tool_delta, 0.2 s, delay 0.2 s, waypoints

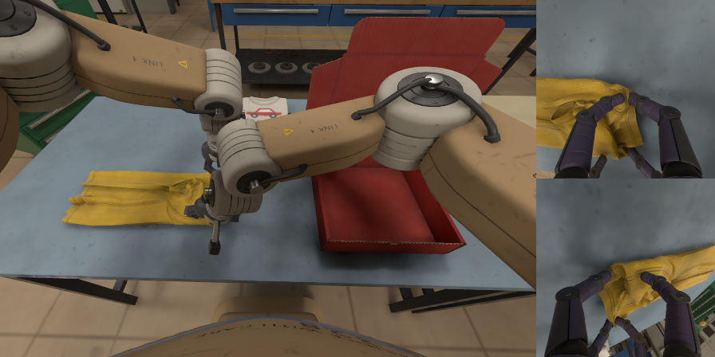R -145 457 233, -41 87 27, -91 -41 -4, 42, tips 0 -29 145, 0 30 147. L -125 446 359, -17 97 17, 99 17 0, 2, tips 0 10 145, 0 -8 145. Base. Head 0 52. Camera 484, 0 79 61, 100 0 0

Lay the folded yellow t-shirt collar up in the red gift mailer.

R501502502499500499490t500505500i500490498 L500500500500500500498t500495498i500506497 B500499500
